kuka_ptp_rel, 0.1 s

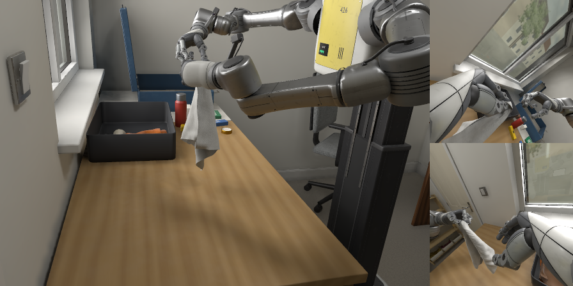R joints 49 72 -53 131 66 -33 78, 563 -107 379, -19 72 -67, 97 25 0, 33, tips 14 26 134, 26 75 136, 7 75 136, -11 43 71. L joints 49 67 -70 109 8 17 147, 594 92 386, -28 -95 -17, -96 27 6, 0, tips 18 -46 134, 27 -56 136, 7 -50 133, -11 -47 60. Torso joints 830. Base. Camera 791 1065 551, -24 -90 -36, -97 23 5

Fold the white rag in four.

R: PTP_REL {A1 -0.77, A2 -0.44, A3 0.27, A4 0.06, A5 -1.35, A6 0.04, A7 0.96}
R: GRIP(33.0)
L: PTP_REL {A1 -0.67, A2 1.97, A3 0.87, A4 2.55, A5 -0.69, A6 -3.81, A7 -0.03}
